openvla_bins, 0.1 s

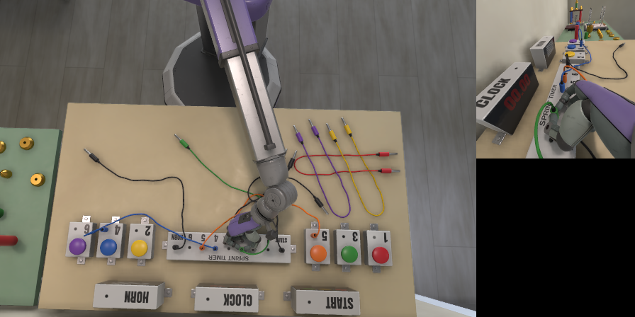R 12 261 1029, 8 81 57, -98 -4 19, 0, tips 21 36 105, 19 58 102, 7 32 69, -8 29 64, -17 31 56. Base. Camera 1120, 0 -23 -97

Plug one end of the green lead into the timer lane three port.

128 129 129 128 128 128 0 128 128 128 128 128 128 128 128 128 128 128 128 128 128 128 128 128 128
